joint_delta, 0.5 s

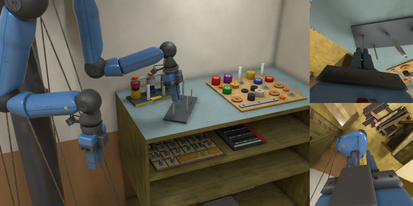R joints 9 -31 135 0 -104 0, 240 -236 123, 0 0 -100, -15 -99 0, 30. L joints 19 -5 112 7 -99 -42, 424 306 111, 18 -7 -98, 42 91 1, 10. Torso joints 831. Base. Camera 622 -1095 808, -18 87 -46, 98 20 -1

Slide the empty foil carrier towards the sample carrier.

R516498500503503484500 L385436562477520647497 B500500499
